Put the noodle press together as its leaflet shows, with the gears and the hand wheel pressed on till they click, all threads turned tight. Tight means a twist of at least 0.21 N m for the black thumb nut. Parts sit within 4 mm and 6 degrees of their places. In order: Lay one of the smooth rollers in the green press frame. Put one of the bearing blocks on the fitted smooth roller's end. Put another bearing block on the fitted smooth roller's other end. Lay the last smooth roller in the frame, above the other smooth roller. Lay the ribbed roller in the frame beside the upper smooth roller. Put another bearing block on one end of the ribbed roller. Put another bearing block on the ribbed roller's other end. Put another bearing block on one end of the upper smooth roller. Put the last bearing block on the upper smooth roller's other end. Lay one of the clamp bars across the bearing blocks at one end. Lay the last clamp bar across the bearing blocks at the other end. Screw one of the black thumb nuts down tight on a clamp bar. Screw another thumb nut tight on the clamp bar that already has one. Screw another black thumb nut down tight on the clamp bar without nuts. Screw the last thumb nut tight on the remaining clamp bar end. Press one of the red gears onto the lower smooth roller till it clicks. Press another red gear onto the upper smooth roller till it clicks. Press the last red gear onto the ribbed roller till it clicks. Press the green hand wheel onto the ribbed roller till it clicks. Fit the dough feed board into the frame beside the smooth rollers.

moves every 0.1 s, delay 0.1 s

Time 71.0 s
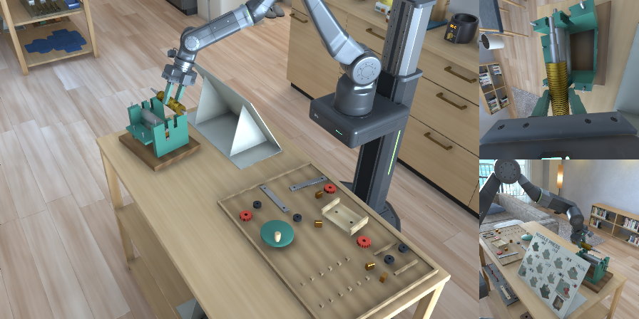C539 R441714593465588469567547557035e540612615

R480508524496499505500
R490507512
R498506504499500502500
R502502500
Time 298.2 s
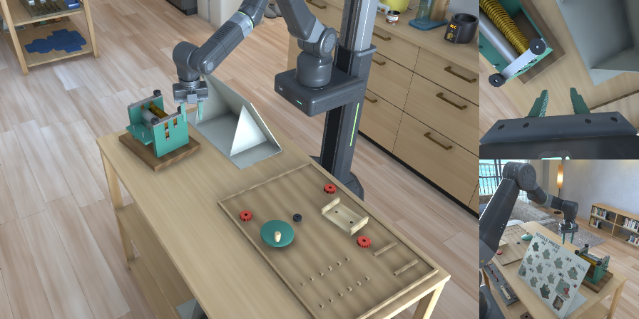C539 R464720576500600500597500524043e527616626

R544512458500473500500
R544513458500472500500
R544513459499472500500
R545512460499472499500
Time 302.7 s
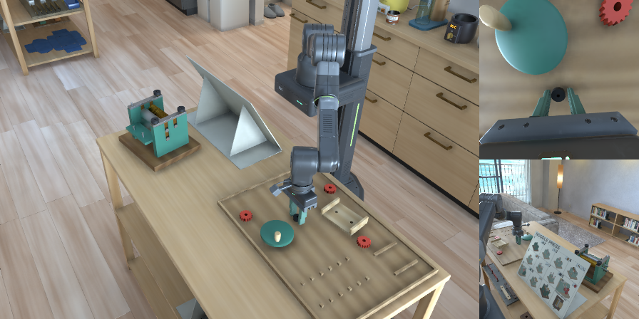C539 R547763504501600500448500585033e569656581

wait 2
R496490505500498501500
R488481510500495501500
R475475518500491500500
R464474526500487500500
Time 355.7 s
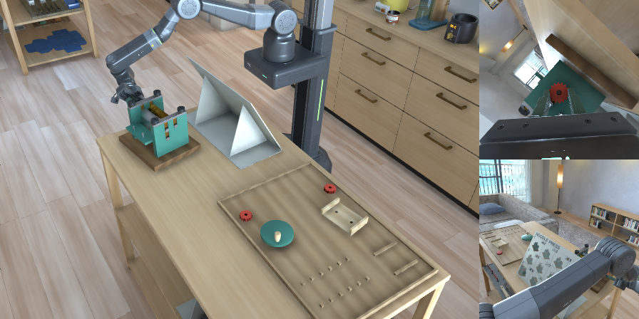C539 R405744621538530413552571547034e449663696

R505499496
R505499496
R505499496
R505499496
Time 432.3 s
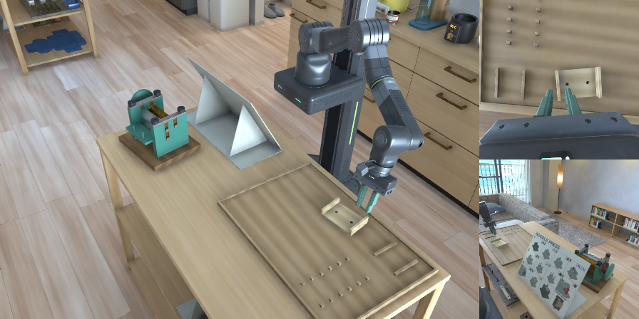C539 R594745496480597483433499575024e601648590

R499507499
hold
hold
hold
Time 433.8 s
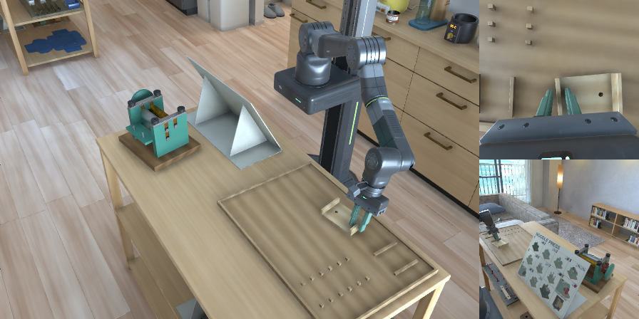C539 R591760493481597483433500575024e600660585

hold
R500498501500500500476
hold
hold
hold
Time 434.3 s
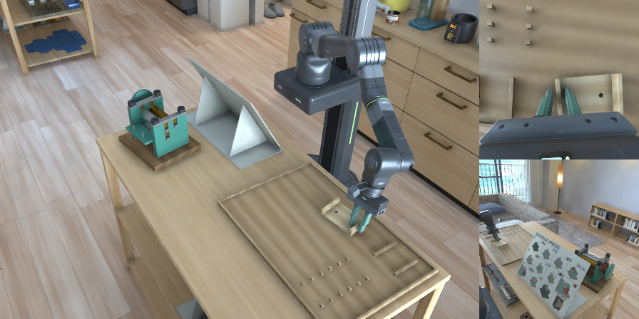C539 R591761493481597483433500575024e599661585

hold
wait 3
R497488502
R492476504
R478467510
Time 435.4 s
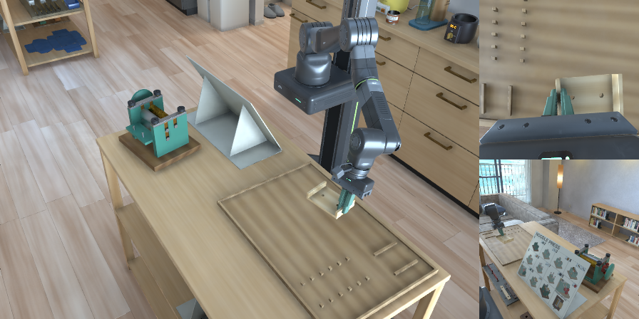C539 R576745498482597483433501574007e591645590

R446472523502500499500
R445474523
R445475524501500499500
R444477525
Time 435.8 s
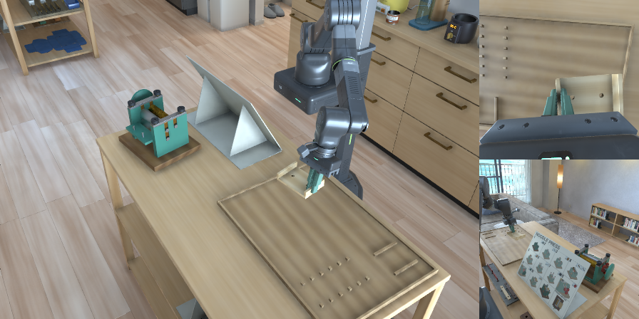C539 R556735506484598485433500574007e577632596

R443479525501500500500
R444481525
R444482526
R443484527
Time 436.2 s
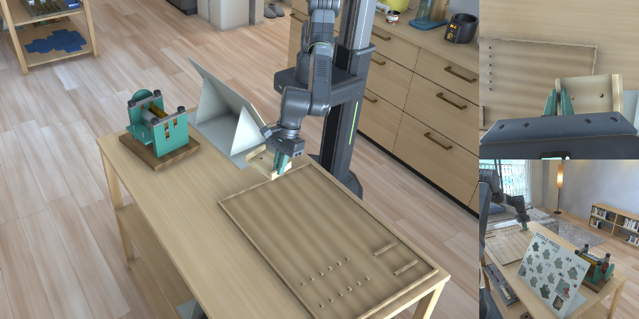C539 R528725518485598486433500574007e564624603

R443485528
R443486527
R443488528
R442489528
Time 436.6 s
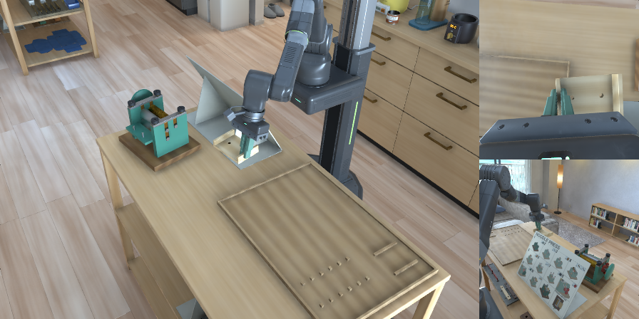C539 R503719529485598486433500574007e552620610

R442490528
R443491529500500501500
R443492529
R443494529499500502500
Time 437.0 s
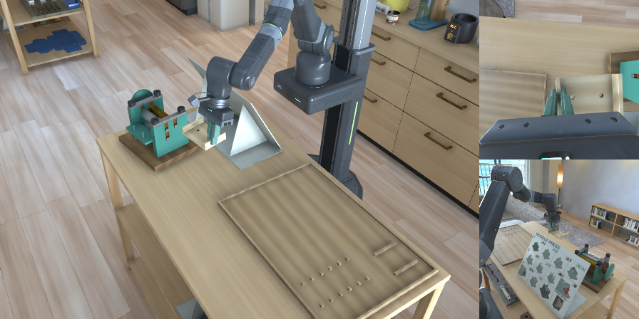C539 R480715539485598486433500574007e539620615

R442495530
R442496530499501501500
R443496530499501502500
R444497530499500502500
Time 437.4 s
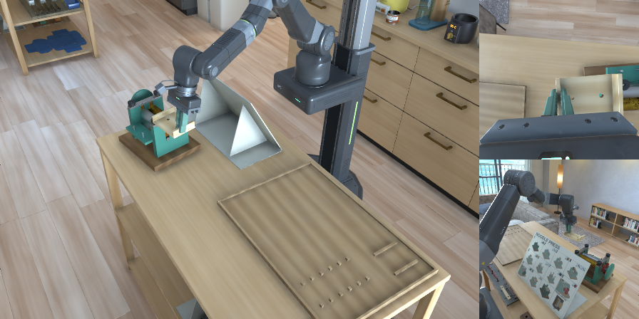C539 R452713553484597485433500574007e526624620

R445497529
R447500528499500501500
R450501526499500502500
R460502521
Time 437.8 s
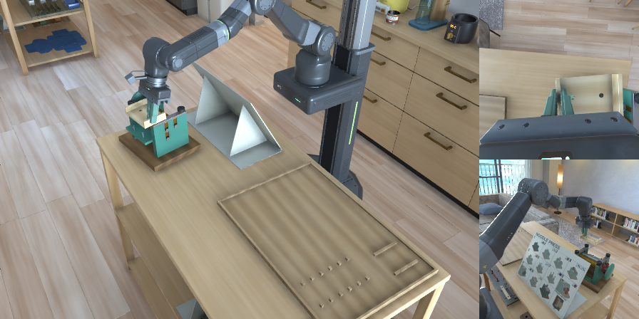C539 R427712565482597483433500574007e513631624

R471503516
R484505509499500501500
R493507505
hold
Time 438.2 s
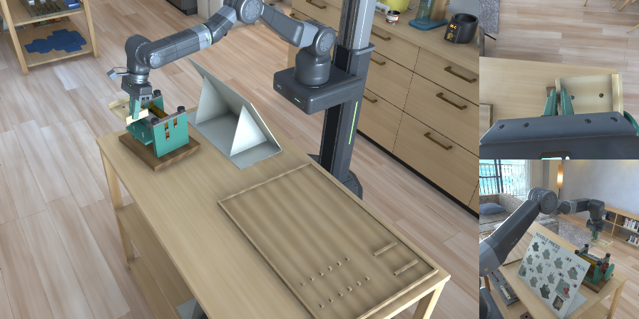C539 R413714572481597482433500574007e504639627

hold
hold
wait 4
R502499501
hold
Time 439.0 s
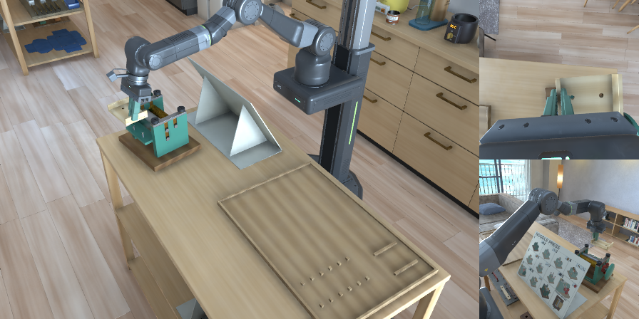C539 R413716572481596482433500574007e504639627

R501499500
hold
hold
hold
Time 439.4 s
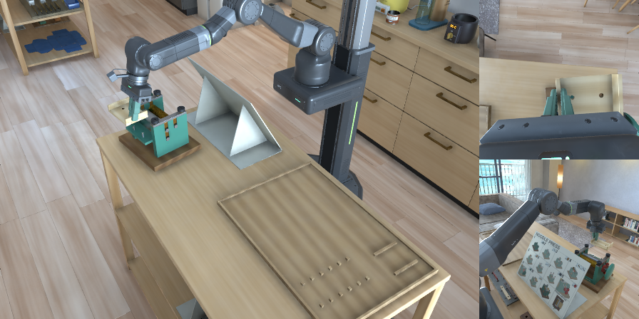C539 R413716572481596482433500574007e504639627

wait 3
R501509502
R501520502
R501528503501501500500
R503529504
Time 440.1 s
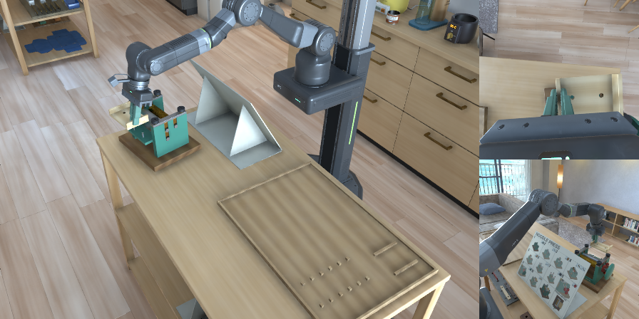C539 R413722573481597482433500574007e504641626

R509524508
R513516512500500500500
R512511511
R508511508
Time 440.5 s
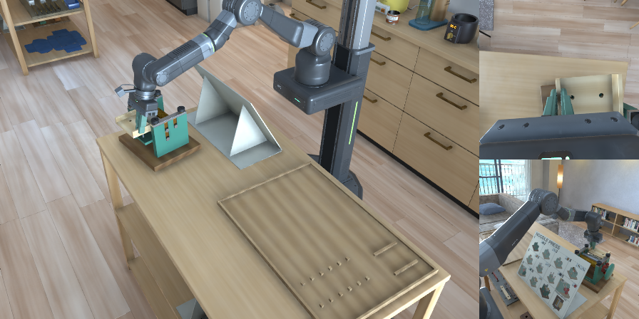C539 R417731576481597483434500575007e504640626

R504510504
R502508502
R501507501
R501509501
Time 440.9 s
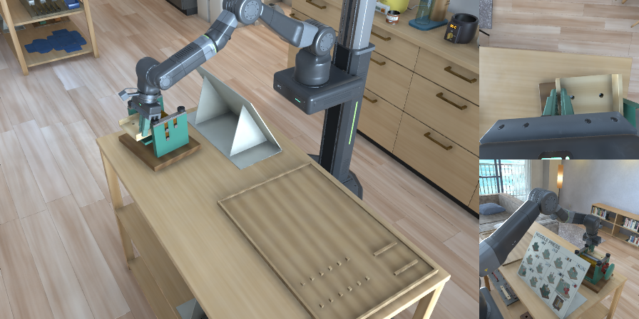C539 R418736577480597483433500575007e504639627

R501509501
R501507501
R501505501
hold
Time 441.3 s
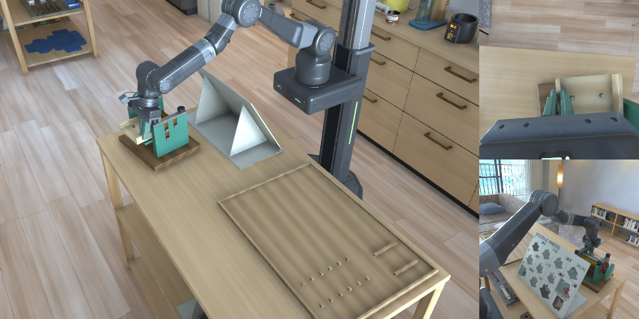C539 R418739577481597483434500575007e503641626

hold
hold
R501500501500500500510
R501499501
R501499500
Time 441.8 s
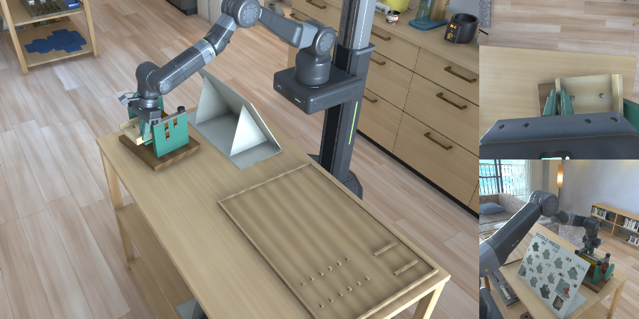C539 R418739577481597483434500575007e503642626

hold
hold
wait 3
R501487501
R501473501
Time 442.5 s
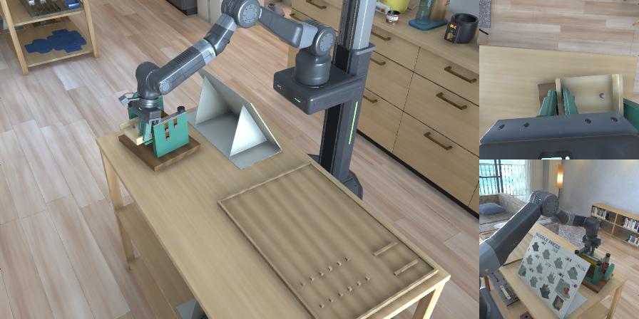C539 R418739577481597483434500575017e503642626

R501458501
R501450501500500501540
R503446502500500501540
R508448505500500500540
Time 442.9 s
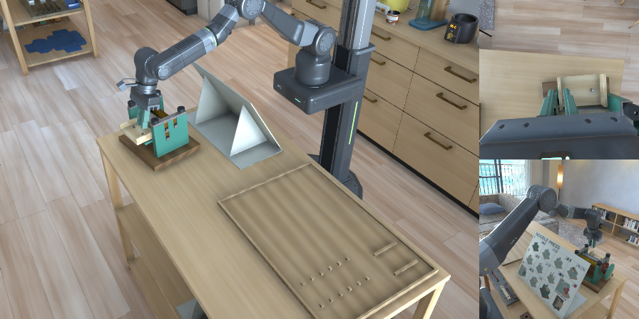C539 R418723577481597483434500575017e506635628

R518454511500500499540
R527461517500500499524
R527470518500500500500
R523479515
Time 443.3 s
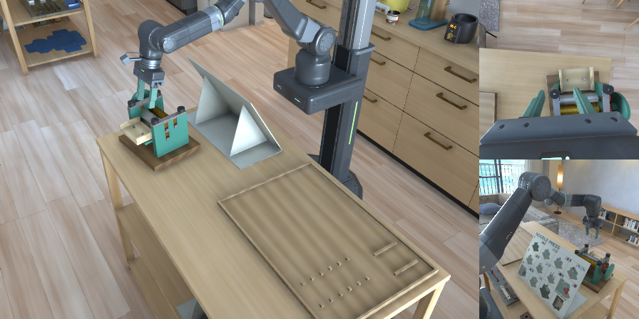C539 R425704581481597483434500575057e515621635

R516488510
R510493507
R505496504
hold
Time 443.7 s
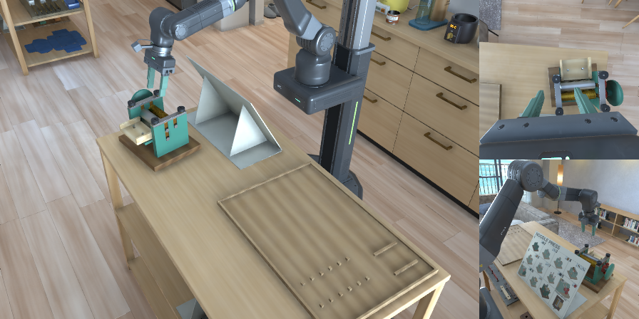C539 R432697586481597483434500575060e521613639

hold
hold
hold
hold
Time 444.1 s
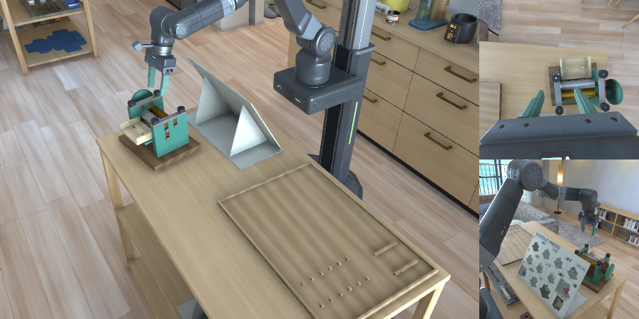C539 R433697586481597483434500575060e521613640

hold
hold
hold
hold
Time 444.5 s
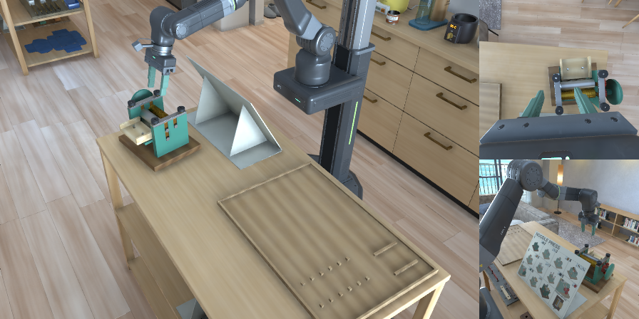C539 R433697586481597483434500575060e521613639

done
